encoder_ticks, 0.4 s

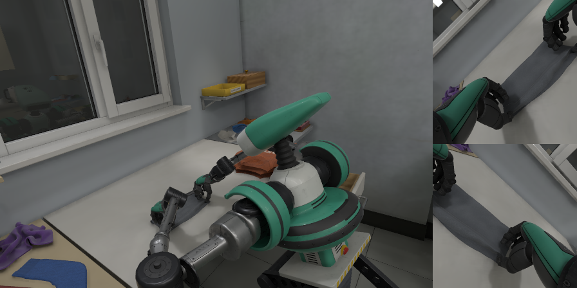R joints 115 22 -92 116 49 -83 85, 523 68 808, 14 2 -99, 97 21 14, 26, tips 15 27 124, 21 67 125, 4 68 125, -13 68 121, -27 70 109. L joints 110 95 -87 141 58 -58 50, 495 273 810, 15 -1 -99, -98 9 -15, 26, tips 15 -26 124, 21 -67 125, 4 -67 125, -13 -68 122, -27 -69 109. Torso joints 87. Base. Camera -306 691 1442, 70 -62 -35, -69 -72 -9
3359,2297,999,3369,2600,1106,3020,26,15,27,124,21,67,125,4,68,125,-13,68,121,-27,70,109,3295,3127,1063,3652,2711,1383,2616,26,15,-26,124,21,-67,125,4,-67,125,-13,-68,122,-27,-69,109,87,0,0,2048

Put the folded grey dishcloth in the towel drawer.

3365,2308,1016,3372,2624,1116,2992,32,15,23,124,21,71,125,4,71,125,-13,71,121,-27,73,109,3308,3124,1083,3643,2765,1367,2572,31,15,-23,124,21,-71,125,4,-69,125,-13,-71,122,-27,-73,109,87,0,0,2048
